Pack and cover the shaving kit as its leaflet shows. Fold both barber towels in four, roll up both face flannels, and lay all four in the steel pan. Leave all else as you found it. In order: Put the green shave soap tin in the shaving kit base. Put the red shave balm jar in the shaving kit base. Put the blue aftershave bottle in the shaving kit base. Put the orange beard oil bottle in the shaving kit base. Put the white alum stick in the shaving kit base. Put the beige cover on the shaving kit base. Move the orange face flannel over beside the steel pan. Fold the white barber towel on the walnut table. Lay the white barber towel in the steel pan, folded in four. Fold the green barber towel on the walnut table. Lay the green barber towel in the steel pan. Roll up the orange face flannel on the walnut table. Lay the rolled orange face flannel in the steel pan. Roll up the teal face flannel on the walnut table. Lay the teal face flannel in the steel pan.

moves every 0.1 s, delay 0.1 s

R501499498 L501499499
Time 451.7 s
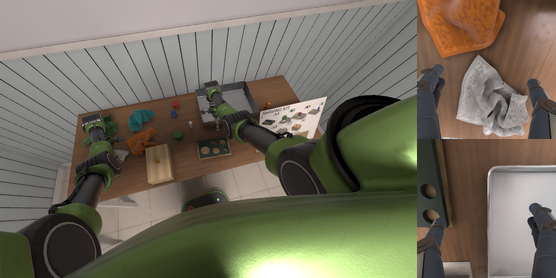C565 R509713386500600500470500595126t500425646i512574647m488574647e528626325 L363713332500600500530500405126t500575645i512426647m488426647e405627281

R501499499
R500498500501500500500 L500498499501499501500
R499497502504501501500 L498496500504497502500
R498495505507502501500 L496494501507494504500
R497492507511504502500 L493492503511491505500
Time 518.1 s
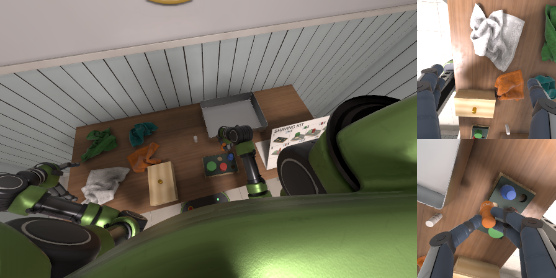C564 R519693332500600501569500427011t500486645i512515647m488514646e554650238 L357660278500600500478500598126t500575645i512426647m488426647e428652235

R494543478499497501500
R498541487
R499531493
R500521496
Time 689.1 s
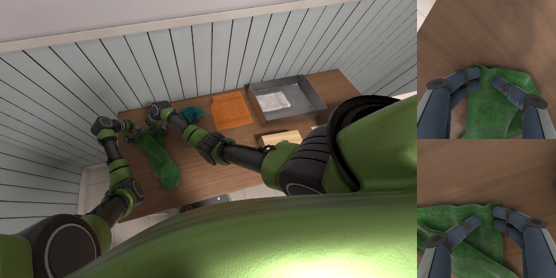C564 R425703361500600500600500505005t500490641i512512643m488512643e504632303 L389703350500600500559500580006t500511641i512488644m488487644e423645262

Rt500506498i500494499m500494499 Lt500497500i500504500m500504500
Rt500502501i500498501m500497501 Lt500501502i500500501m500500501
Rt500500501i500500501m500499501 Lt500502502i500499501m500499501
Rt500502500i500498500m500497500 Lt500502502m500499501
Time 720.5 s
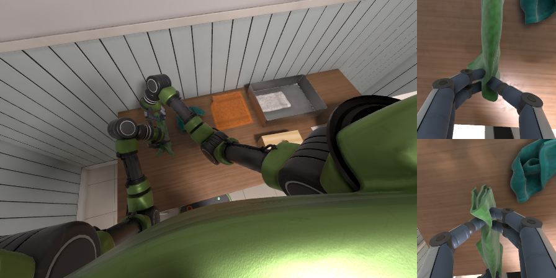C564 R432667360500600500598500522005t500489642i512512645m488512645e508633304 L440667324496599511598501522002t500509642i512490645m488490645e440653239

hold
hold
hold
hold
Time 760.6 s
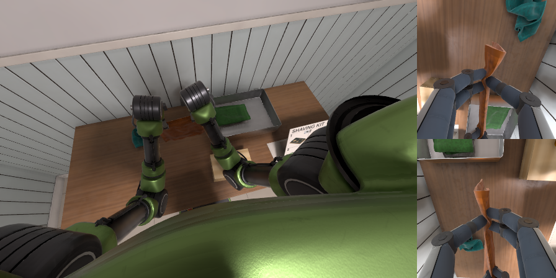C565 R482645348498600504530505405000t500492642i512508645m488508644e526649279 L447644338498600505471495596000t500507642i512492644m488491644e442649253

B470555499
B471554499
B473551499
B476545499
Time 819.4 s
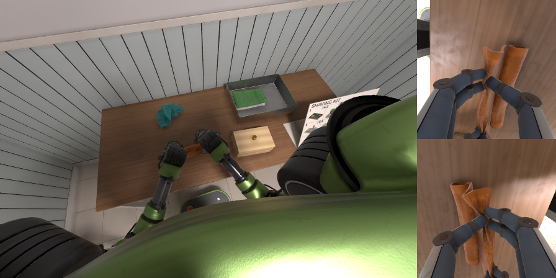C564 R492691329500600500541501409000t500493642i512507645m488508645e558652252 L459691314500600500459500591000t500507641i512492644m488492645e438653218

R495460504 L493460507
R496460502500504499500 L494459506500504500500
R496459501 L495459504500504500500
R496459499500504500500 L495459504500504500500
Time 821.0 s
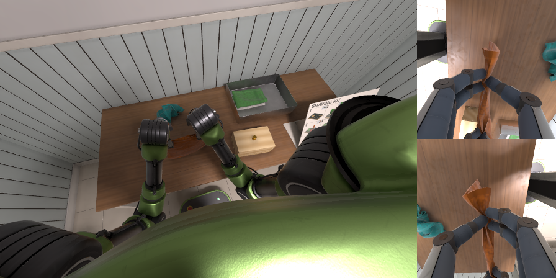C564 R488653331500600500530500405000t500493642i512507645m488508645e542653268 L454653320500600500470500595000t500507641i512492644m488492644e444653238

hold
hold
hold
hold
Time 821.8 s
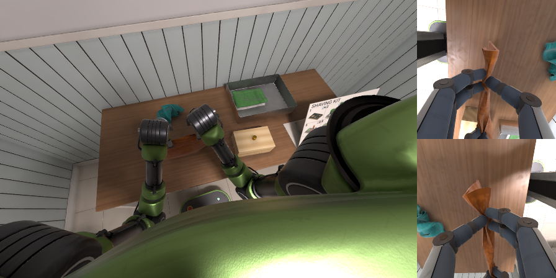C564 R488653331500600500530500405000t500493642i512507645m488508645e542653268 L454653320500600500470500595000t500507641i512492644m488492644e444653238

hold
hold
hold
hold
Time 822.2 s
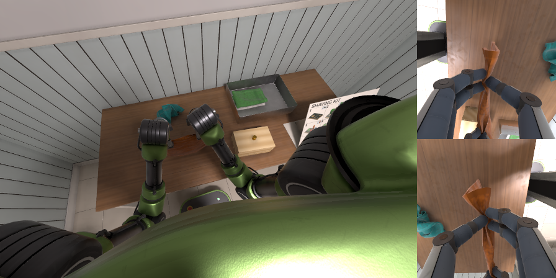C564 R488653331500600500530500405000t500493642i512507645m488508645e542653268 L454654320500600500470500595000t500507641i512492644m488492644e444653238

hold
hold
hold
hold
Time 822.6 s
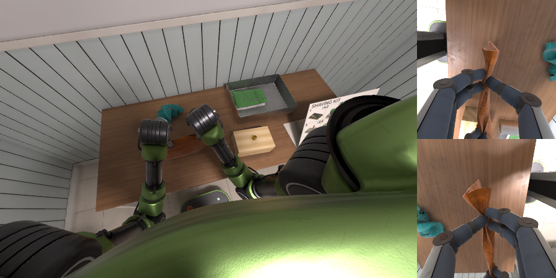C564 R488653331500600500530500405000t500493642i512507645m488508645e542653268 L454654320500600500470500595000t500507641i512492644m488492644e444653238

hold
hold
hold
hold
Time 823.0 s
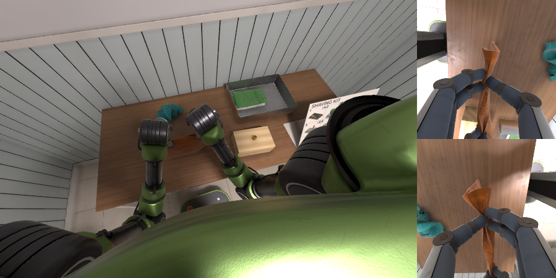C564 R488653331500600500530500405000t500493642i512507645m488508645e542653268 L454654320500600500470500595000t500507641i512492644m488492644e444653238

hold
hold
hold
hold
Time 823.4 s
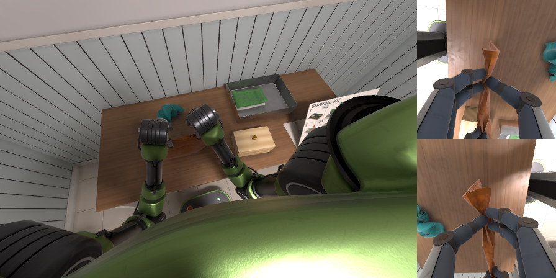C564 R488653331500600500530500405000t500493642i512507645m488508645e542653268 L454654320500600500470500595000t500507641i512492644m488492644e444653238

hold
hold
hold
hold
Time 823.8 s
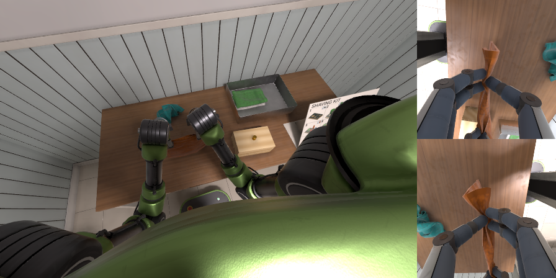C564 R488653331500600500530500405000t500493642i512507645m488508645e542653268 L454654320500600500470500595000t500507641i512492644m488492644e444653238

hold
R501501498 L501501498
R502503496 L502503496
R503508492499500499500 L503508492499500500500
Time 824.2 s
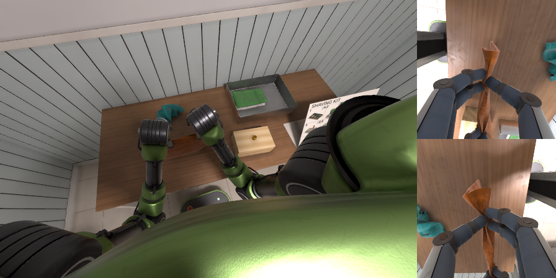C564 R488654331500600500530500405000t500493642i512507645m488508645e542653268 L454654320500600500470500595000t500507641i512492644m488492644e444653238

R504512489498500499500 L503512489498500500500
R503517490 L503517491
R501521496 L501521496
R498522506 L498522506
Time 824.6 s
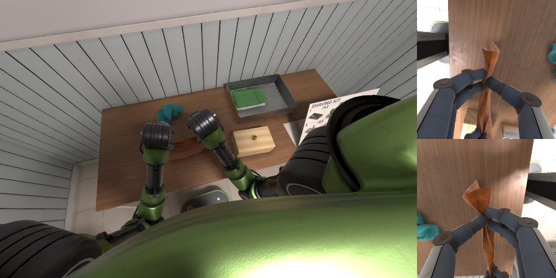C564 R489658328500600498531498405000t500493642i512507645m488508645e544653266 L455658317500600498470502595000t500507641i512492644m488492644e443653235

R495523517 L494522516501500500500
R492522525501501500500 L492522524
R491522529502501501500 L490522529502500500500
R491523529503500501500 L490523530503500501500
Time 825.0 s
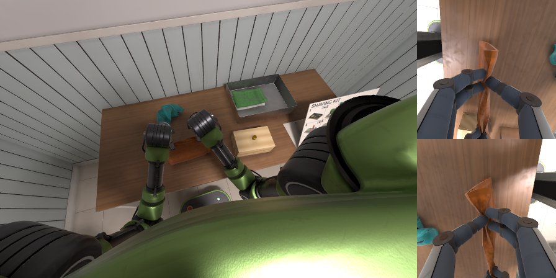C564 R487666335500600499530498405000t500493642i512507645m488508645e544653266 L452666324500600499470501595000t500507641i512492644m488492644e443653235

R491525529503500501500 L491524529
R491526528503500501500 L491525528503500501500
R491526528503500501500 L491527527503500501500
R491527527503500501500 L491527527503500501500
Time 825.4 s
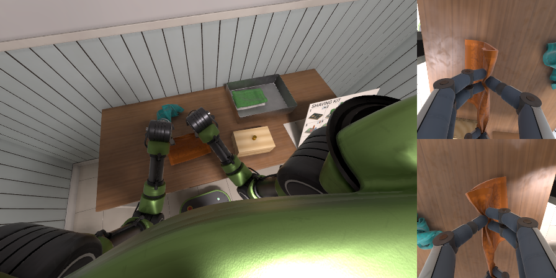C564 R484674344500600501530501405000t500493642i512507645m488508645e542653268 L450674333499600501470499595000t500507641i512492644m488492644e443653238

R491527527503500501500 L491527528503500501500
R492527528503500501500 L491527528503500500500
R492527528 L491527528503500500500
R492526528502500501500 L491527528
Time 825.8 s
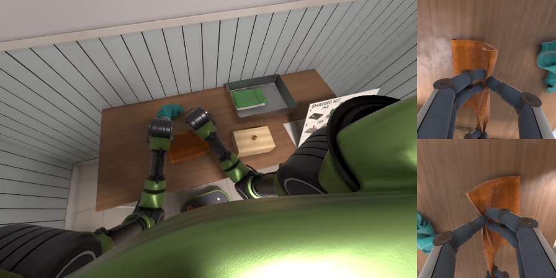C564 R481683353499600503530503405000t500493642i512507645m488508645e540653271 L447683342499600503470497595000t500507641i512492644m488492644e443653241

R491526528 L491526528502500501500
R491525529 L490526528
R490525529 L490525529
R491525529 L490525529
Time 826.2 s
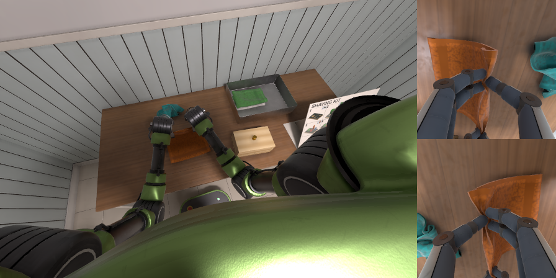C564 R479690361498600504530504405000t500493642i512507645m488508645e538652275 L444690350498600504470495595000t500507641i512492644m488492644e444652246

R491525529 L491525529
R491526528500500500500 L491526528499500499500
R491526526499500499500 L492526526498500499500
R493525523498500499500 L492524523498500499500
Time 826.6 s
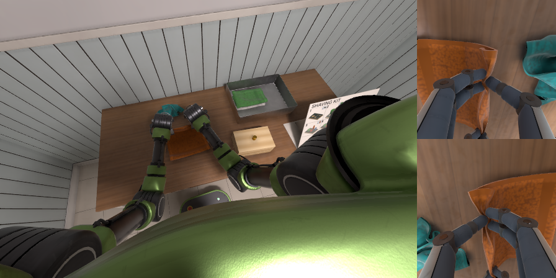C564 R475699371499600504530504405000t500493642i512507645m488508645e532650283 L441700361499600503470497595000t500507641i512492644m488492644e443650256

R494522520497500499500 L493521519498500499500
R496516514 L495516514498500499500
R497510509498500500500 L497510508
L499505504
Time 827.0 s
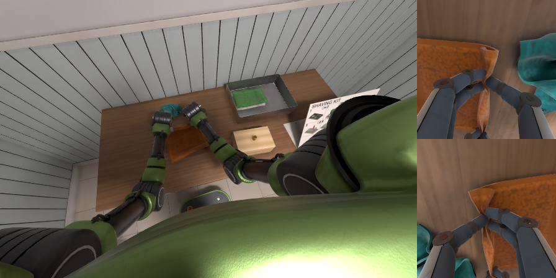C565 R474706377500600500530500405000t500493642i512507645m488508645e529648288 L439705366500600501470499595000t500507641i512492644m488492644e443647262

hold
hold
hold
hold
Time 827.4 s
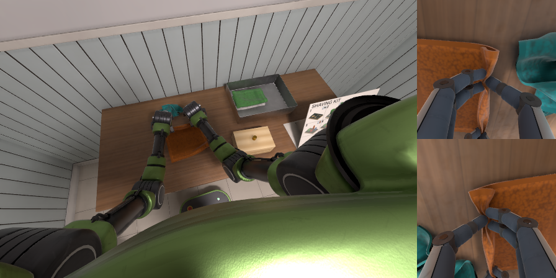C564 R474706377500600500530500405000t500493642i512507645m488508645e529647289 L439706366500600500470500595000t500507641i512492644m488492644e443647263

hold
R501499499501500500500
R501500497502500500500 L500499497502500501500
R502500495505500501500 L501500495505500502500
R502501492508500502500 L502501492508500503500
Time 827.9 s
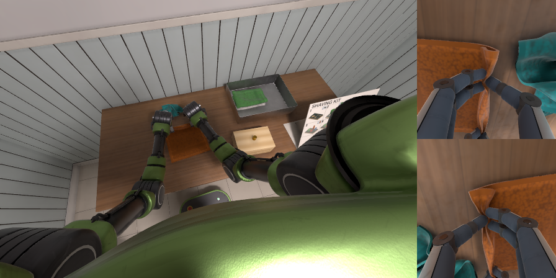C564 R474706377500600501530501405000t500493642i512507645m488508645e529647289 L439706366500600501470499595000t500507641i512492644m488492644e443647262

R503502490512500504500 L503502490511500504500
R504502488514500505500 L504502488514500504500
R505503487516501505500 L504503487516500505500
R505503487517501505500 L504503486517500505500
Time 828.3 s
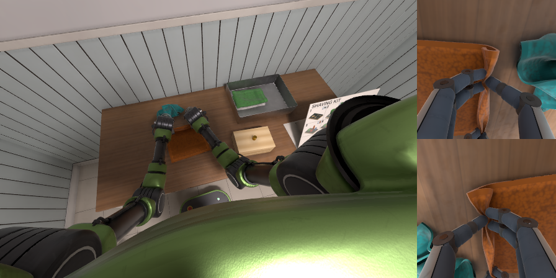C564 R474707375496599511530512405000t500493642i512507645m488508645e533650282 L440707364496599511470488595000t500507641i512492644m488492644e443650255

R504503487517500505500 L504503487517500506500
R504504487517500506500 L504504487517500506500
R504504488517500506500 L504504487517500505500
R504505488517500506500 L504505487517501505500
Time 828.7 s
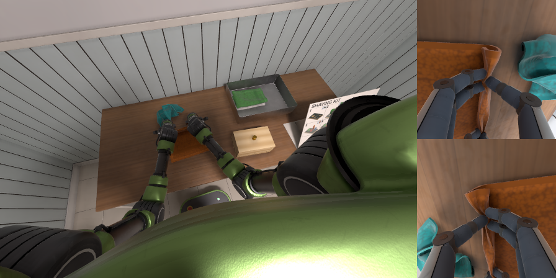C564 R475708372491595529528530409000t500493642i512507645m488508645e539652273 L441708361490595529471470591000t500507641i512492644m488492644e443652243

R504504488517500505500 L504505488517501505500
R504504488517500505500 L504505488517500506500
R504505487517499505500 L504505488517500506500i500511496
R504505488517499505500 L504505488517500505500
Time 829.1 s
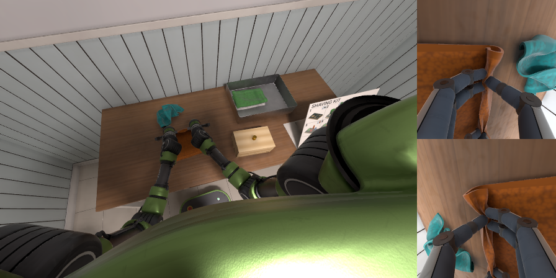C564 R477709369486587548525550417000t500493642i512507645m488508645e546653264 L442709358484587547473450582000t500507641i512492644m488492644e442653232

R503505489515499505500 L503504489515501505500
R503504490513500504500 L503504490513501504500
R502502493510500504500 L503502493510501503500
R501501495507500502500 L502501495507500502500t500487494m500511495
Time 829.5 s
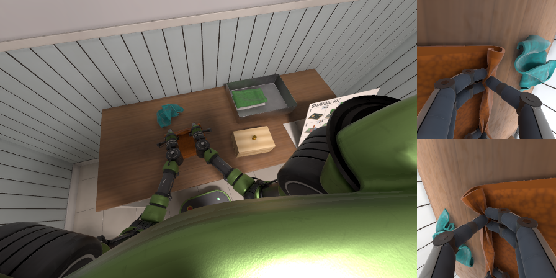C564 R477710366482578559523562425000t500493643i512507645m488507645e549653261 L442711355481578559476438575000t500507642i512492644m488492644e442653228

hold
Rt500515493
Li500511495
hold
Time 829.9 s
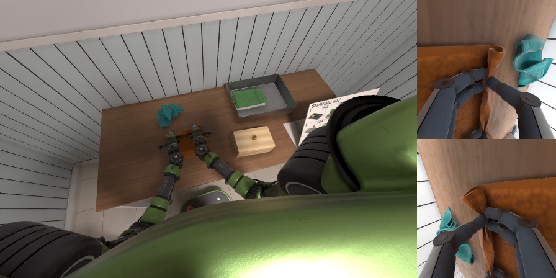C564 R477711365480574564522567429000t500493643i512507645m488507645e550653260 L443711354480574564477433571000t500507642i512492644m488492644e441653226

Rt500515492
Ri500488495m500487494
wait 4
L500498499
hold
hold
hold
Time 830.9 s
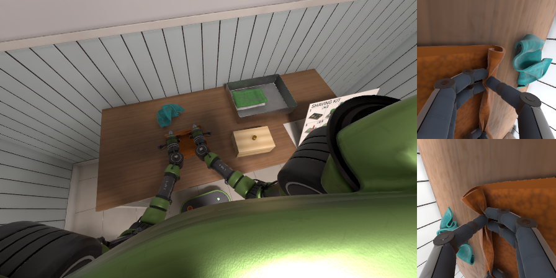C564 R477711365480574564522567429000t500493643i512506645m488507645e550653260 L443711354480574564477433571000t500507642i512492644m488492644e441653226

R501500497501500501500t500513493i500490495m500489495 L500500498501500501500t500489495i500510496m500510496
R502500496502500501500t500511495i500492496m500491496 L501500497502500501500t500491496i500508497m500508497
R502501494503500501500t500509496i500493497m500492497 L501500497503500501500t500493498i500506498m500506498
R502500494t500507497i500494498m500493498 L501500497t500494498i500505498m500505498
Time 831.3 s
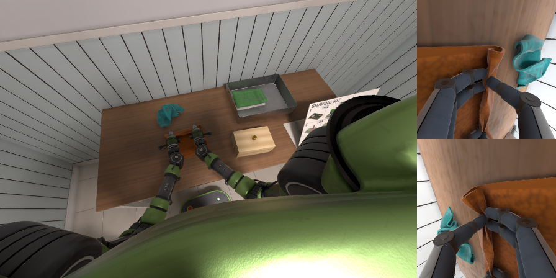C564 R478711365480573565522568430000t500493643i512507645m488507645e551653259 L443711354479573565478432570000t500508642i512492645m488492645e441653226

R502500495498500499500i500495498m500494498 L501500497499500499500t500495498
R502499496494500498500t500506498 L500499497494500498500t500495498i500505498m500505498
R501499498490500497500t500504499i500497499m500496499 L500498498490500497500t500496499
R501498498489500497500t500499501i500501500m500501500 L500498499488500496500i500504499m500504499
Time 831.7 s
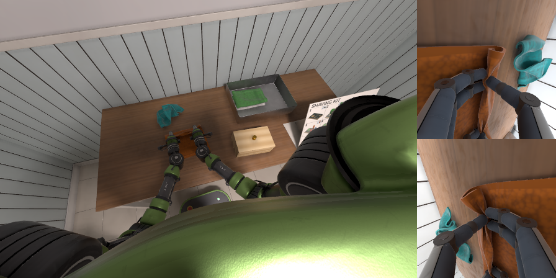C564 R478711364481575563523566428000t500493643i512507645m488508646e552653259 L443711353480575563477434571000t500508643i512492645m488491645e441653226

R500498499488500496500t500495502i500504501m500503501 L500498499488500496500t500497499
R500498498488500496500t500494502i500506501m500505501 L501498499488501496500i500503499m500504499
R500498498487499496500t500494501m500505500 L501498498488501496500t500499500i500502499m500502499
R500498498487499496500t500495500m500504500 L501498498487501496500t500504501i500498500m500498500
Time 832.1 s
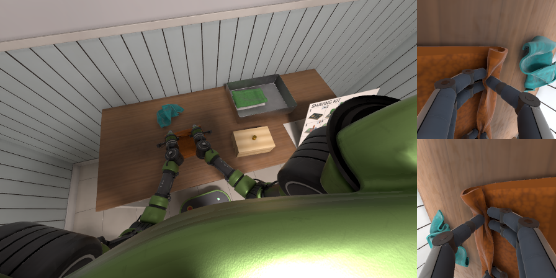C564 R478711363484583553525555420006t500488646i512511646m488511647e551653260 L443711353483583553474445579000t500508643i512491646m488491646e442653227

R500498499487499496500t500496500m500502500 L501498498487500496500t500506503i500496501m500496501
R499498499487500496500t500496500i500502500m500501500 L501498499487500496500t500507502i500495501m500495501
R500499499487500496500 L501499499487500496500t500506502
R500499498487500496500t500498500i500502500m500501500 L502499499487501496500t500504500i500496500m500497500
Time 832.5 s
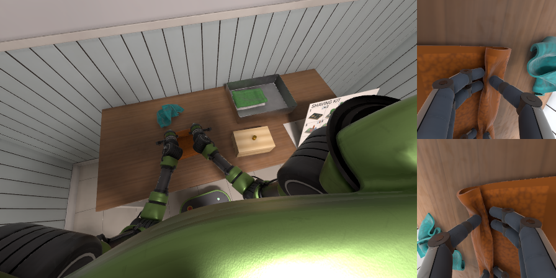C564 R479711363488591539527541413014t500482646i512514647m488514647e548653263 L443711352487591539472459587011t500515646i512487647m488486647e442653231

R500498498487499496500 L501499498487501496500i500498500
R500498498488499496500m500501500 L501498499488500496500
R500498498491500497500t500501500 L501498498491500497500
hold
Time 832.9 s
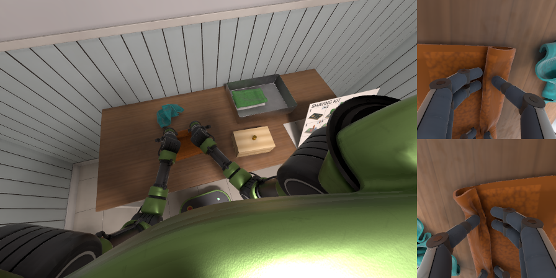C564 R479711362491596528529529409016t500481646i512515647m488515647e545653265 L443711352491596528471471591015t500517645i512485646m488485647e443653234

hold
Rt500501500 L500499499
Rt500501500
Rt500501500
Rt500500501i500501500m500502500 Lt500501500i500499500m500499500
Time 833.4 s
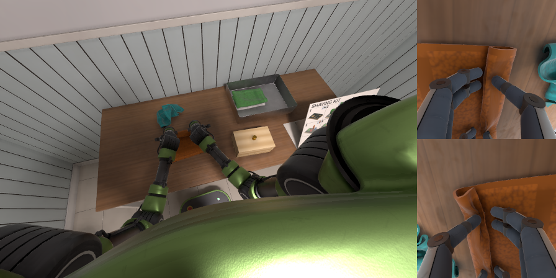C564 R479711362492597525529526408014t500483645i512515647m488515647e544653266 L444710352492597525471474592015t500517645i512485646m488485647e443653236

R500498499503500501500t500499500 L500498499502500500500
R500495499507500502500m500501500 L501496498506500502500i500498500
R501493498511500504500t500498500i500502500m500502500 L501494497509500503500t500501500i500498500m500498500
R501491497513500504500t500499500i500501500m500501500 L501493497511500504500
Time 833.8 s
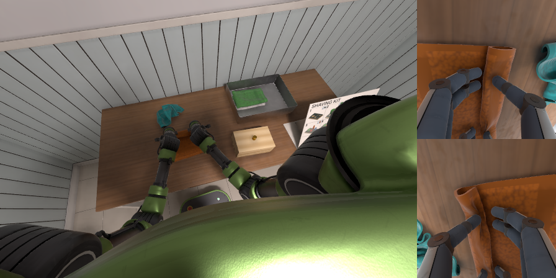C564 R479709362491595530528532409017t500482646i512516647m488516647e546653264 L444710351491595529471469591017t500518645i512484647m488484647e443653234

R501492498t500496500i500504500m500504500 L500493498t500504500i500496500m500496500
R499494501504500501500t500499500i500501500m500501500 L500495501503500501500t500501500i500499500m500499500
R498497504498500499500t500494500i500506500m500506500 L499497504499500499500t500506500i500494500m500494500
R498499506495500499500t500498500i500502500m500501500 L498498505495500498500t500502500i500499500m500499500
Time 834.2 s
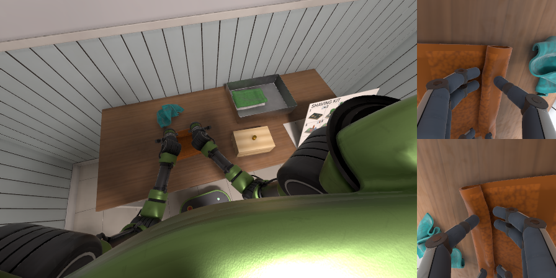C564 R478708363489592537528538412022t500480646i512519647m488519647e547653263 L443708352489593534472464589023t500520645i512481647m488481647e442653232

R498499507493500498500t500493500i500507500m500507500 L498499505494500498500t500507500i500493500m500493500
R499499506492500498500t500498500i500502500m500502500 L499498504493500498500t500502500i500498500m500498500
R498498506492500498500t500493500i500508500m500508500 L499498504493500498500t500507500i500492500m500492500
R499498505492500497500t500498500i500502500m500502500 L499498504493500498500t500502500i500498500m500498500
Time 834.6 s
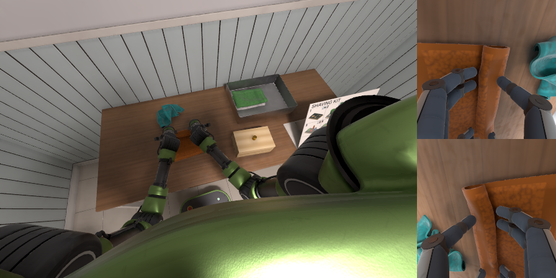C564 R478708364491595529528530409033t500474646i512524647m488524647e544653266 L443708353491596528471471591033t500526645i512476647m488476647e443653236

R498498505492499497500t500493500i500508500m500508500 L499498505493500498500t500507500i500492500m500492500
R498498505492499497500 L499498505493500498500
R498499505494500498500m500505500 L499498504495500498500i500495500
L499499502
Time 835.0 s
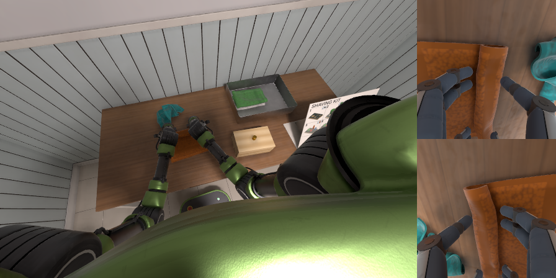C564 R477707366493597522529523407045t500468646i512531647m488531647e542653270 L443708355493597521471477593045t500532646i512469647m488469647e443653240

hold
hold
hold
R502501500497500499500 L498501499497500499500
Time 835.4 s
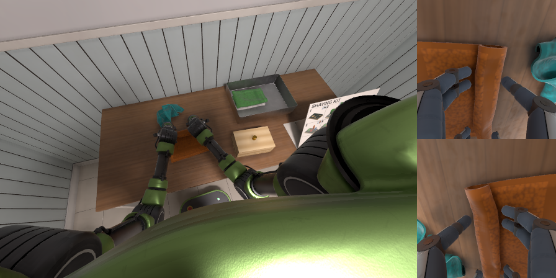C564 R477707366494598520529521407047t500467646i512532647m488532647e540653272 L443708355494598520470479593047t500533645i512468647m488468647e443652242

R503503502494500498500i500499500 L496503500494500498500m500501500
R504505503492500497500 L495505500491500497500
R504506503491500497500 L494505500490500497500
R505506503491500497500 L494505500491500497500
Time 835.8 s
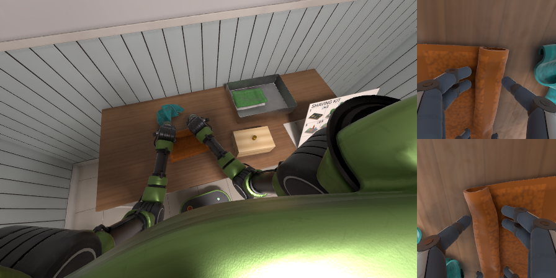C564 R478709367496599513530513405047t500467646i512531647m488532647e538652275 L441709355496599512470487595047t500533645i512468647m488469647e443652245

R505505502491500497500 L495504499491500497500
R505503499493500498500 L497503496
R504501494 L500501493
R504500491 L502500490
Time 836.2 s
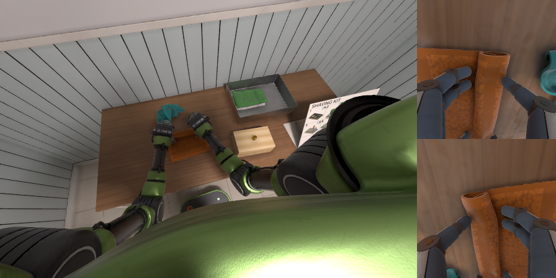C564 R480710367499600505530505405047t500467646i512531647m488532647e536651277 L440710354499600505470495595047t500533645i512468647m488469647e443651248

R504500489 L503499489
R504500488 L504499488
R504500488 L504499488
R503499489 L504500489
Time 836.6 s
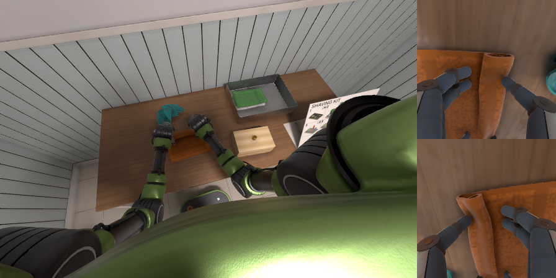C564 R481711364499600504530504405047t500467646i512531647m488532647e538652275 L441710351499600504470495595047t500533645i512468647m488469647e443652245

R503499489 L503500489
R503500489 L503500489
R504500488 L503499488
R504499488 L504499488
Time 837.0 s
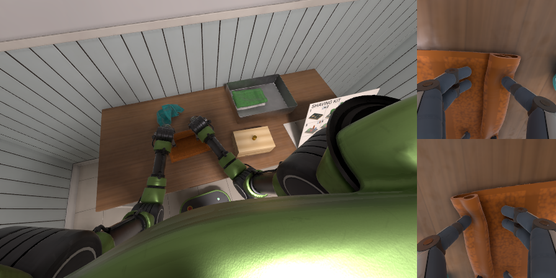C564 R482711360499600504530504405047t500467646i512531647m488532647e540652273 L442710348499600504470495595047t500533645i512468647m488469647e443652242

R504499488 L504499488
R503499489 L504500489
R503499489 L504500489
R504500489 L504500489
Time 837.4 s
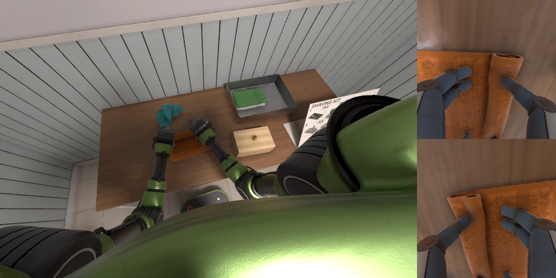C564 R483710357499600504530504405047t500467646i512531647m488532647e542653270 L443710345499600504470495595047t500533645i512468647m488469647e443653239

R504500489 L503500489
hold
hold
L501499498
